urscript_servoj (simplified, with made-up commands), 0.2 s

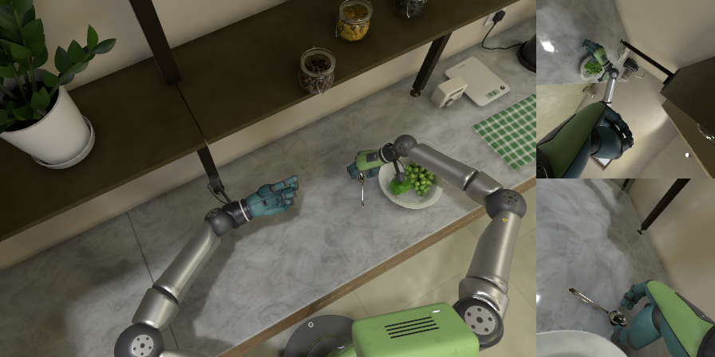R joints 82 55 -97 76 120 -51 -58, 600 -304 931, 0 -1 -100, 43 90 0, 36, tips 16 23 124, 23 73 125, 6 74 124, -10 40 65, -21 39 59. L joints 124 44 -128 104 -130 -49 42, 499 22 1360, -18 -69 70, -21 72 66, 0, tips 16 -42 124, 19 -52 123, 5 -38 116, -10 -43 56, -22 -42 51. Camera 148 189 2173, 42 -12 -90, -38 -93 -5
right: servoj([1.4351, 0.9640, -1.6975, 1.3291, 2.0998, -0.8978, -1.0119])
right: rq_move(160)
right: set_thumb([0.016, 0.023, 0.124])
right: set_index([0.023, 0.073, 0.125])
right: set_middle([0.006, 0.074, 0.124])
right: set_ring([-0.010, 0.040, 0.065])
right: set_little([-0.021, 0.039, 0.059])
left: servoj([2.1667, 0.7735, -2.2298, 1.8174, -2.2683, -0.8620, 0.7353])
left: rq_move(255)
left: set_thumb([0.016, -0.042, 0.124])
left: set_index([0.019, -0.052, 0.123])
left: set_middle([0.005, -0.038, 0.116])
left: set_ring([-0.010, -0.043, 0.056])
left: set_little([-0.022, -0.042, 0.051])

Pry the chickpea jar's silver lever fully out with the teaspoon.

right: servoj([1.4465, 0.9500, -1.7376, 1.3195, 2.1072, -0.8770, -1.0177])
right: rq_move(159)
right: set_thumb([0.015, 0.020, 0.125])
right: set_index([0.023, 0.074, 0.126])
right: set_middle([0.006, 0.074, 0.125])
right: set_ring([-0.010, 0.040, 0.066])
right: set_little([-0.021, 0.039, 0.060])
left: set_thumb([0.008, -0.041, 0.123])
left: set_index([0.020, -0.043, 0.120])
left: set_middle([0.005, -0.038, 0.115])
left: set_ring([-0.011, -0.043, 0.056])
left: set_little([-0.021, -0.041, 0.052])
